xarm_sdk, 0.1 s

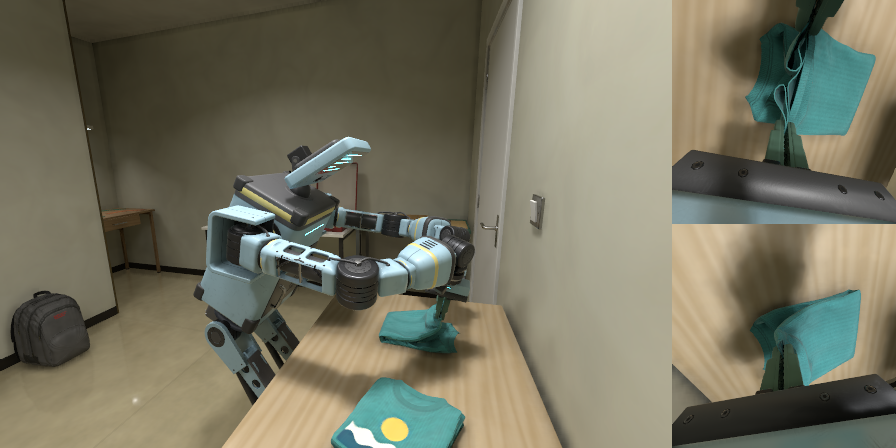R 580 -66 894, -15 14 -98, -99 5 16, 3. L 582 59 887, -16 -15 -98, -99 4 15, 3. Base. Camera 559 -966 1346, -30 93 -20, 95 31 -2
right.set_servo_cartesian([579.8, -65.6, 893.5, 170.8, 7.4, -93.8])
right.set_gripper_position(25)
left.set_servo_cartesian([582.1, 59.3, 887.3, 171.2, -8.9, -91.1])
left.set_gripper_position(26)
base.move(0.0, 0.0, 0.0)

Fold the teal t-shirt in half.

right.set_servo_cartesian([590.1, -65.1, 869.3, 169.6, 7.3, -94.0])
right.set_gripper_position(3)
left.set_servo_cartesian([591.7, 59.5, 863.8, 169.6, -8.8, -90.9])
left.set_gripper_position(0)
